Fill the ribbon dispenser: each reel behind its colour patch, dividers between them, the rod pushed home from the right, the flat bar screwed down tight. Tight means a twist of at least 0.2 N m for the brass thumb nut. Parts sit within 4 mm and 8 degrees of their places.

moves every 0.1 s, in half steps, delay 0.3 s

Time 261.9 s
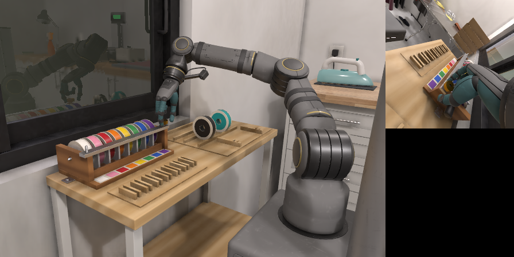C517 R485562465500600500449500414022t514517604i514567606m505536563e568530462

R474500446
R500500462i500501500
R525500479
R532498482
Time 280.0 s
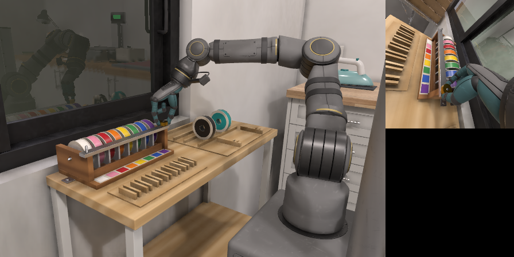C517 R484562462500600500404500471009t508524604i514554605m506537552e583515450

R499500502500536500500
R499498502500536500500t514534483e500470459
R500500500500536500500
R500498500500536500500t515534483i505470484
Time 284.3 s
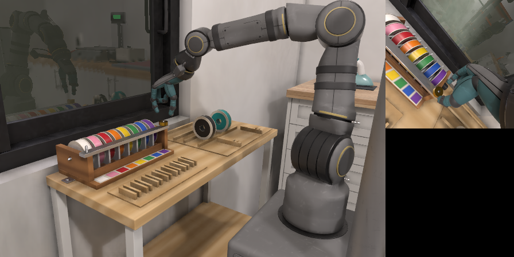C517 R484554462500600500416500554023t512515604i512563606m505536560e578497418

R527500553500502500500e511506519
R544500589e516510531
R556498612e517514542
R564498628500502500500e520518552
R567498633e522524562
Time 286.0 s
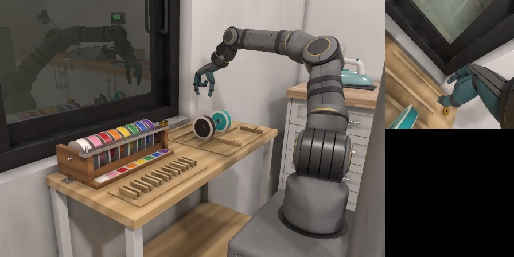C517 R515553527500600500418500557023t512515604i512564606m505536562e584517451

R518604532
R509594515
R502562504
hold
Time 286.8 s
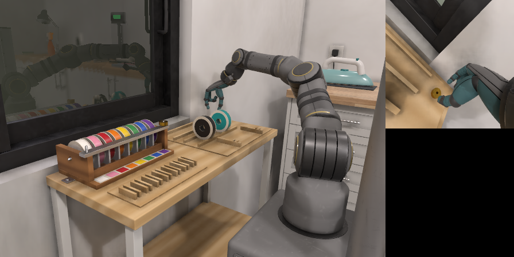C517 R525572546500600500419500558023t512515604i512564606m505536562e582532462

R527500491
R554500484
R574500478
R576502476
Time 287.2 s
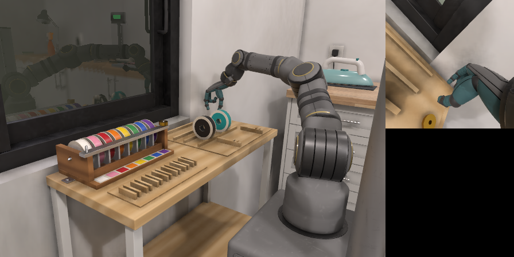C517 R525572545500600500419500558023t512515604i512564606m505536562e582532462

R555502483
R532500489
hold
hold
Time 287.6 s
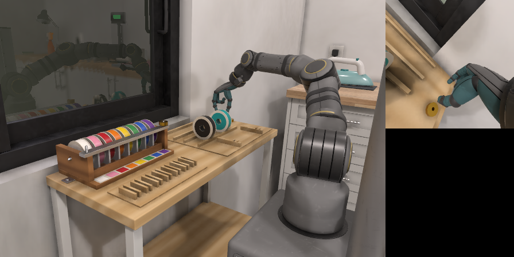C517 R534572543500600500419500558023t512515604i512564606m505536562e590530459

hold
hold
R511500496
R521500493
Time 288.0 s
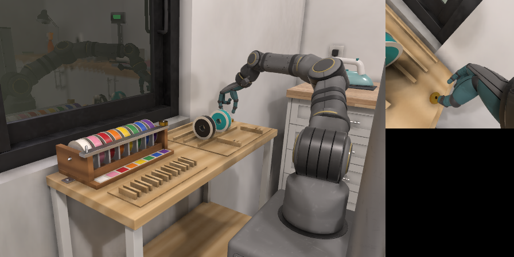C517 R538572542500600500419500558023t512515604i512564606m505536562e593529457

R522498492
hold
hold
hold
hold
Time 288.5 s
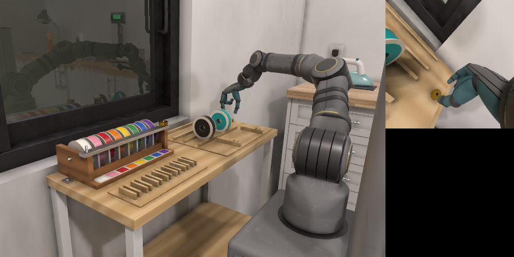C517 R541572541500600500419500558023t512515604i512564606m505536562e595528456

hold
hold
R497500500
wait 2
R497520500
R498538499
R498552499e507506501
R498550499
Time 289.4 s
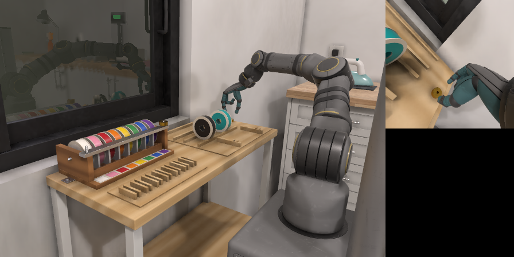C517 R541572540500600500419500558023t512515604i512564606m505536562e596528456

R498536499
hold
hold
hold
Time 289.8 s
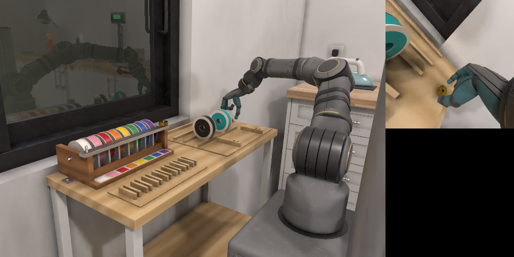C517 R541579540500600500419500558023t512515604i512564606m505536562e596529456

hold
Rt500505500i500494500
hold
Rt500505500i500493500
Rt500504500i500493500
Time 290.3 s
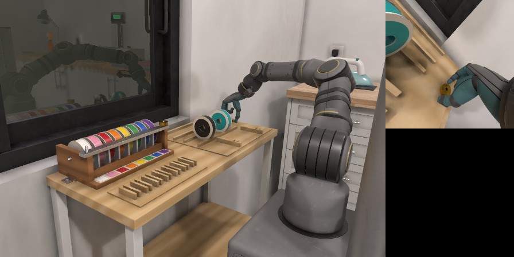C517 R541581540500600500419500558022t512515604i512564606m505536562e597530457

Rt500504500i500493500
Rt501504500i501492499
Rt501502500i501494499
Rt501506498i502491497m500500499
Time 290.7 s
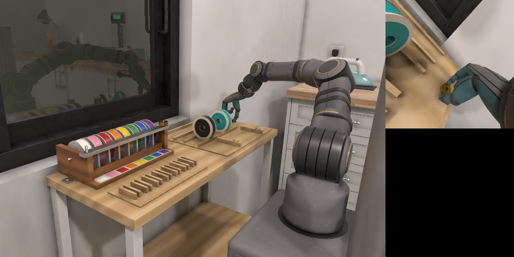C517 R541581540500600500419500558014t512521605i512558606m505536562e597530457

Rt501510497i502488496m501500497
Rt501512497
Rm500500497
Rm500500497
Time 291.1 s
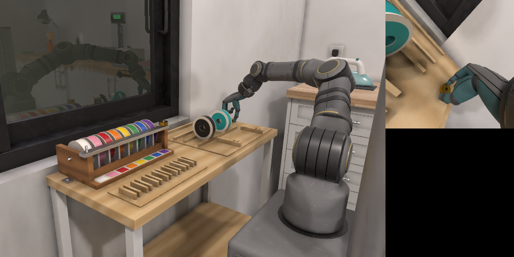C517 R541581540500600500419500558012t513521605i513554606m505536561e597530457

R499486502
R499460502m500500497
R497424500
R498390499
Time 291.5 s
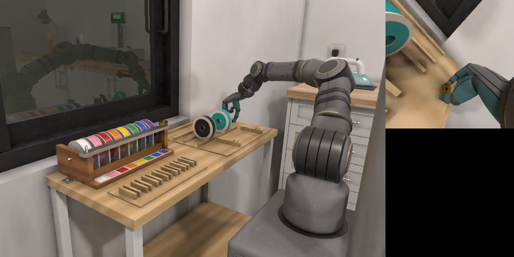C517 R541581540500600500419500558011t513521604i513554605m505536557e597530457

R492370491500496500500m500501498
R480364474500492500500
R460386447500482500500
R440422418500470500500
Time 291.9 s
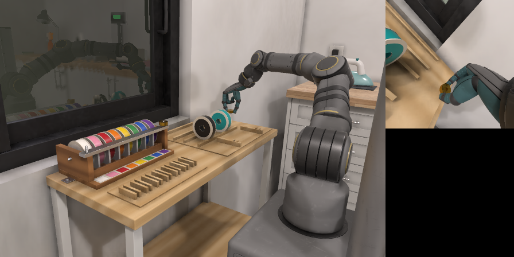C517 R541570540500600500419500558011t512521604i513554605m505536555e595527456

R423460397500462500500
R415482386500458500500
R411494380500456500500
R411498377500454500500
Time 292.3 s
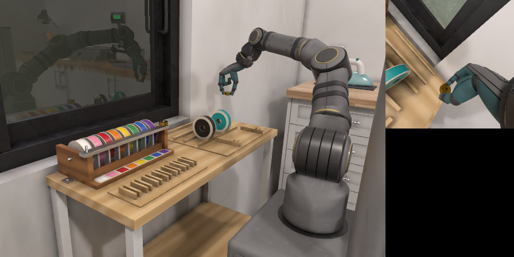C517 R533552530500600500412500547012t512521604i513554605m505537553e593520452

R410500376500454500500
R408500378497454500500
R408502378497456500500
R408500378497456500500
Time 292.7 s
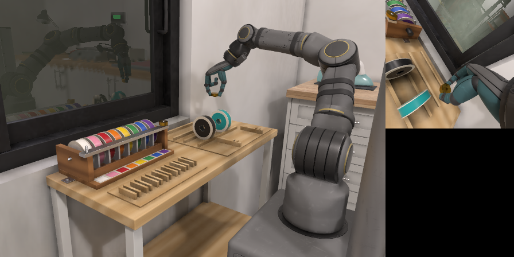C517 R521552513500600501404500528012t512521604i513554605m505537553e594517448

R408500378500454500500
R411500377500454500500t503512497m500500499
R410500376500454500500
R411500377499456502500
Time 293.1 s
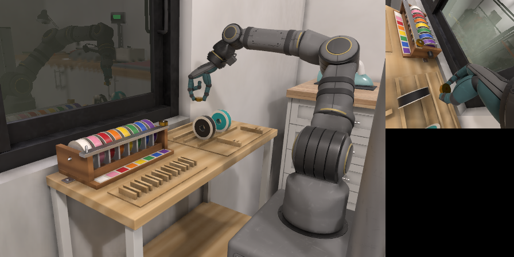C517 R507552494500600500400500504012t512521604i513554605m505537553e593515446

R410500379499456502500
R410500379499456502500
R408500378500454500500
R408500378500454500500
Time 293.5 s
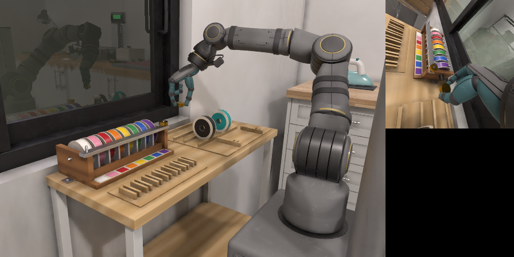C517 R492552473500600500403500477012t514522604i513554605m506537552e586514448

R410498379500454500500
R410498379500456500500
R410498379499456502500
R411500377499456502500
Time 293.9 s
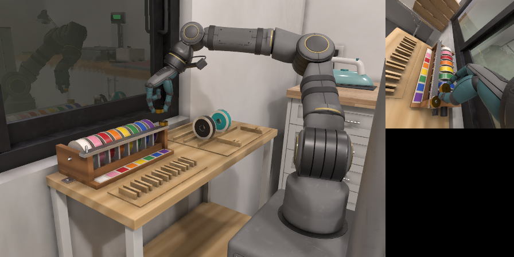C517 R479552456500600501410500456012t514522604i513554605m506537552e578514450

R411500377499454502500
R411500377500456500500t500512497
R411502380500456500500
R413506381500458500500
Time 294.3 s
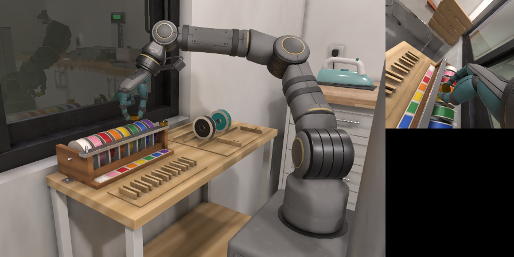C517 R463552434500600500425500434012t514522604i513554605m506537552e558516450

R425516399499462502500
R446532423499472502500
R468534454
R485526477500492500500
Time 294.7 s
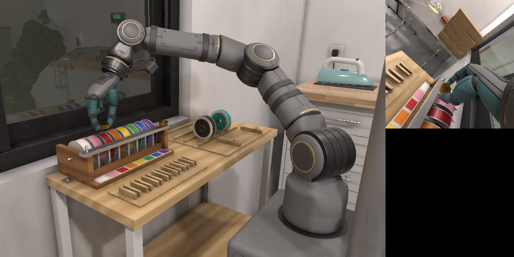C517 R451552418500600500440500420012t513522604i513554605m506537552e543520447

hold
hold
hold
hold
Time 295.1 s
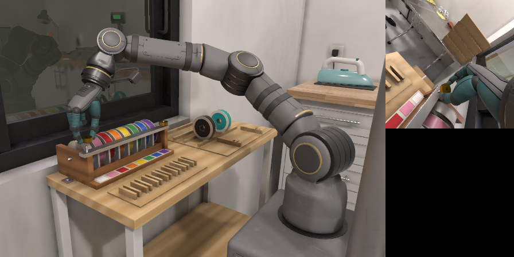C517 R446557410500600500448500414012t513522604i513554605m506537552e533525443

hold
hold
R503498503
hold
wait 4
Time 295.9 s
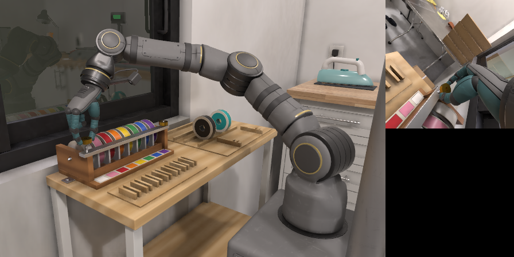C517 R446557410500600500449500414012t513522604i513554605m506537552e533525443

R500502500
R500504500
R500506500
R500506503
R500506503
R500508503
R502510501
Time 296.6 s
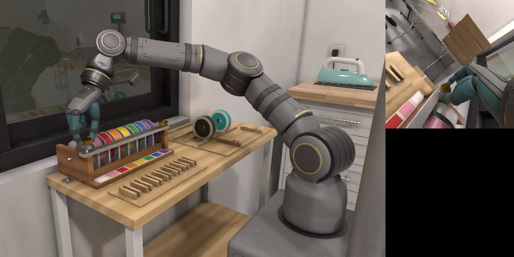C517 R446558410500600500449500414012t513522604i513554605m506537552e533525443

R502510501t503512497i501490498
R502508501
R500508500
R500506500
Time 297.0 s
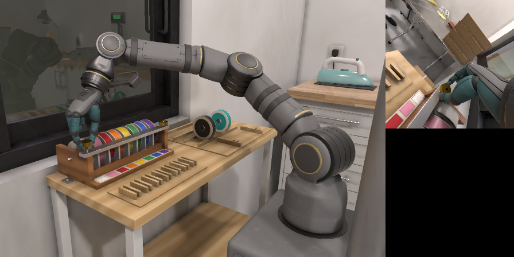C517 R446559410500600500449500414012t513522604i513554605m506537552e533526443

R500506500
hold
Rt500511497i501489497
hold
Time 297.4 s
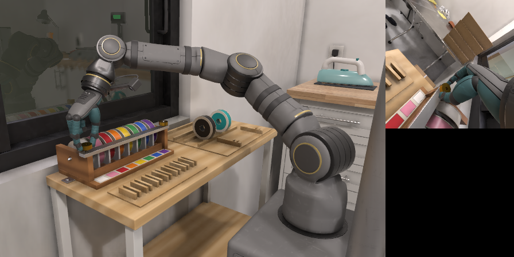C517 R446561410500600500449500414011t514522604i513555606m506537552e533526444

hold
R502500501t500506499i501494499
R502502501t501500500i500501500
Rt500499500
R502504504t501499500i500501500
R503502515t500498500i500502500
R503500528t500497500i500503500
R499498540t499495500i500507499m500499504
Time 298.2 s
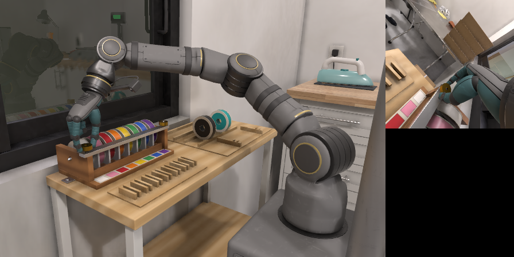C517 R446561410500600500449500414014t514521604i512556606m506537552e534526444

R492498539t499497500i501505499m500499506
R482500513m500499506e477526497
R479500494i501497499m500500505e471548505
Rt499500500i500497499m500500504e475544506
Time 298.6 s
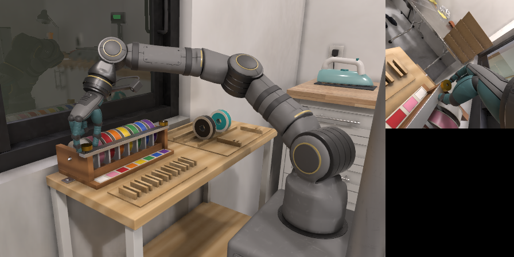C517 R446562413500600500449500414020t514518604i512564606m506537553e534527445

Ri500497500
hold
hold
hold
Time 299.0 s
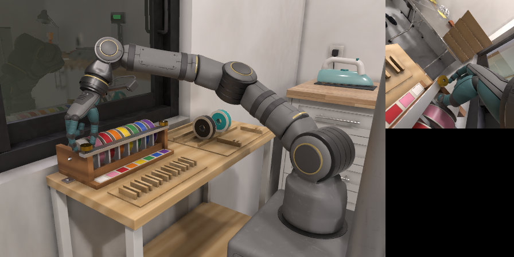C517 R443562414500600500449500414021t513516604i513564605m506536560e530532445

Rm500500501
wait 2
R502500504 B500500501
R501500508502502501500 B500500503
R503500515 B500500506
R504498521500504500500 B500500509
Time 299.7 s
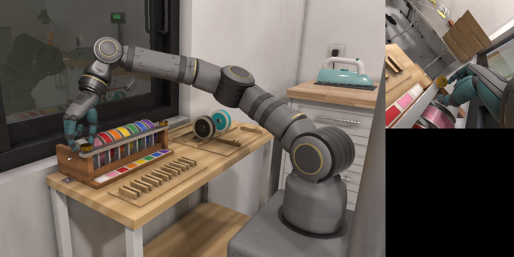C517 R443562414500600500449500414020t513516604i513562605m505536562e529534445

R504498527500506500500 B500500511
R507498533500508500500 B500500513
R506498541500508500500 B500500516
R508498545500508500500 B500500518
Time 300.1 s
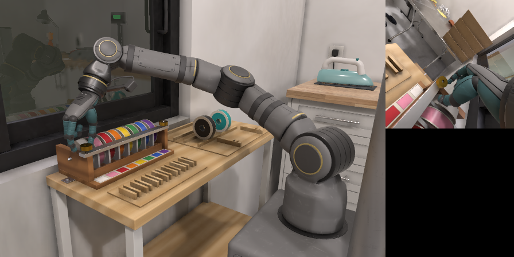C517 R443562413500600500449500414020t513516604i513562605m505536562e529534445

R508500550500510500500 B500500520
R509500556500510500500 B500500521
R509500559500512500500 B500500522
R510498562500512500500 B500500523
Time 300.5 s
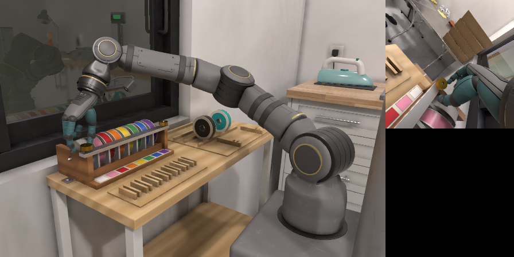C517 R443562412500600500450500414020t513516604i513562605m505536562e529533445

R511498563500512500500 B500500524
R511498563500512500500 B500500524
R511498563500514500500 B500500523
R510500562500514500500 B500500523
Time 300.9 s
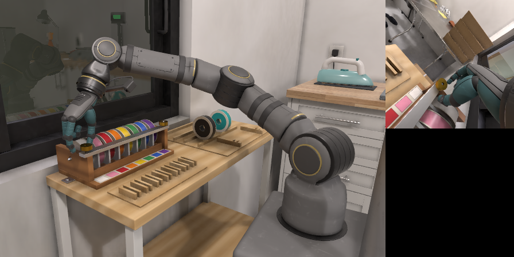C517 R443562412500600500450500413020t513516604i513562605m505536562e529533444

R510500562500512500500 B500500523
R509500559500512500500 B500500522
R509498556500510500500 B500500520
R507498552500510500500 B500500518
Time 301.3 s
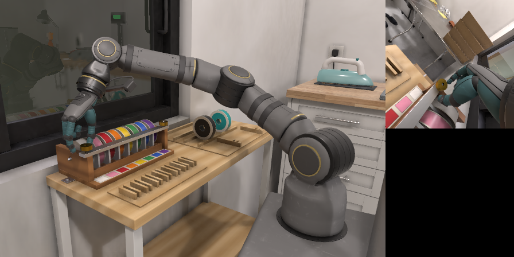C517 R443562412500600500450500413020t513516604i513562605m505536562e529533444

R508498547500510500500 B500500517
R507500542500508500500 B500500515
R507500536500508500500 B500500512
R505500529500506500500 B500500510
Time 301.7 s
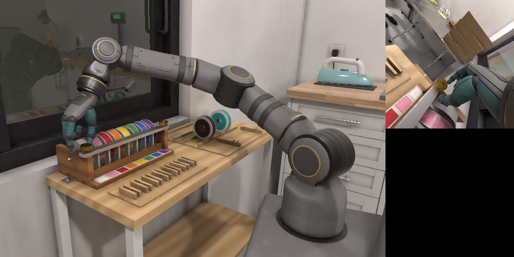C517 R443562412500600500450500413020t513516604i513562605m505536562e529533444

R502498522 B500500507
R502498517 B500500505
R500498510500502500500
hold
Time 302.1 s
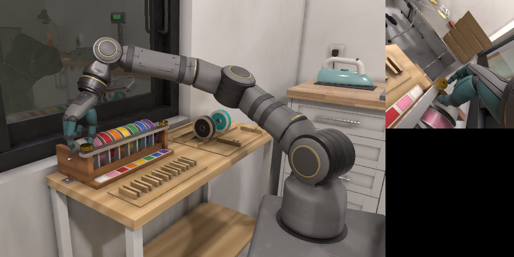C517 R443562413500600500449500414020t513516604i513562605m505536562e529533444

hold
hold
hold
R513502487
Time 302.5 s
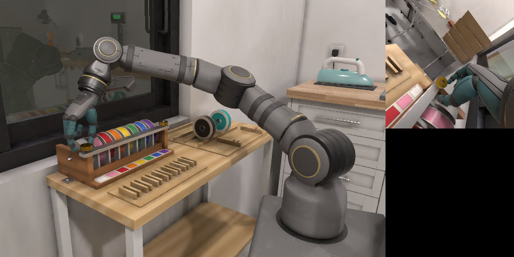C517 R443562413500600500449500414020t513516604i513562605m505536562e529533443

R523504480
R525502492
R517500514
R503498531
R491498531
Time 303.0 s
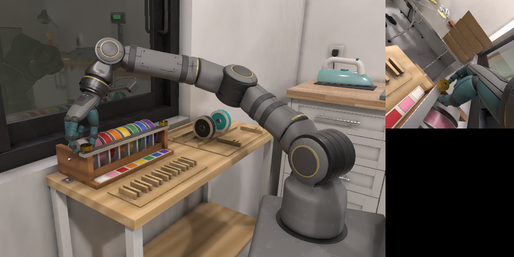C517 R445562412500600500449500414020t513516604i513562605m505536562e531533444

R471500495
R460500457i500495500
R476500447
R502500463i500499500
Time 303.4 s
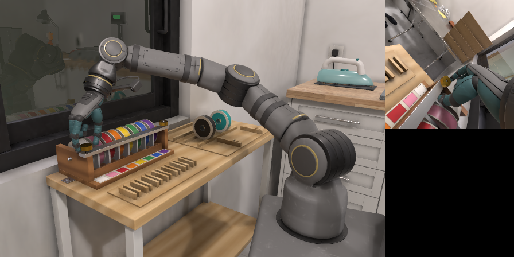C517 R445562415500600500449500414022t513516604i513566605m505536562e532533446

R523498480
R532498482i500501500
R531498474t504501500
R531498471t506503500
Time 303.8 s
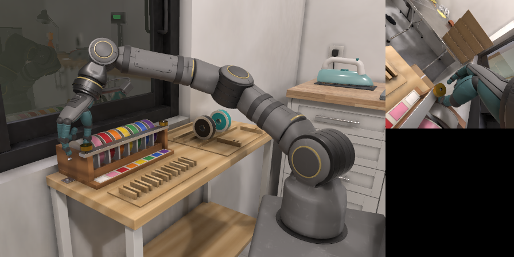C517 R442562409500600500449500414021t510516604i513561605m506536562e528533442

R540498504t507507500
R546498542t506509500
R527500553
R500498538t499501500
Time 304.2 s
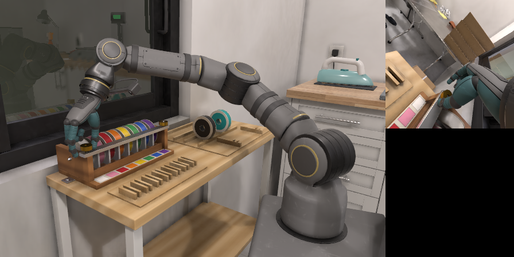C517 R447562406500600500449500414026t511510605i513562605m506536562e532531445

R477500522t498499500
R467500519
R469502529i499498500
R471500530t499499500
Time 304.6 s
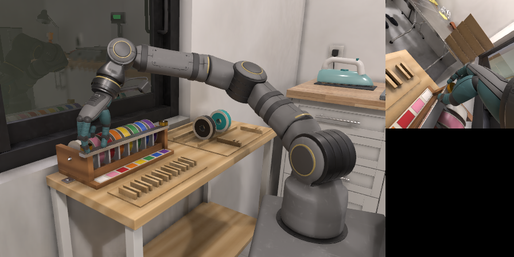C517 R450562412500600500449500414019t515518605i513563606m505536562e537531448

R463500496i499493499
R454500458i500492499
R473500447
R500500462i501500500
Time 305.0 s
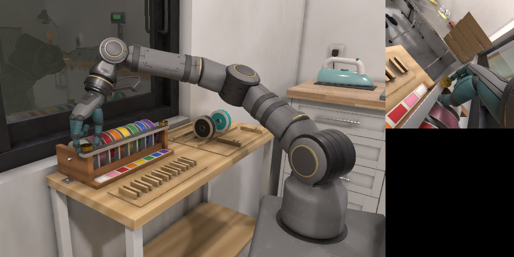C517 R445562415500600500449500414022t513517605i512567606m505536562e533533446

R525498479i500502500
R534498483t501501500
R533498472t504502500
R531498471t506504500
